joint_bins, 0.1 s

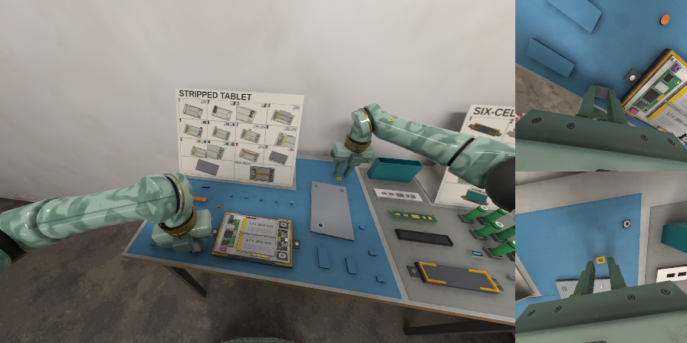R joints 93 39 -89 68 -126 100 2, 613 -301 851, 1 -1 -100, -7 -100 1, 24. L joints 70 44 -73 133 114 -126 -40, 361 158 845, 0 0 -100, 20 -98 0, 21. Torso joints 254. Base. Head 0 45. Camera 184 0 1291, 71 0 -71, 0 -100 0

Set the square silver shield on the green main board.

128 128 128 128 128 128 128 56 138 122 127 126 138 125 126 35 128 128 128 128 128 128
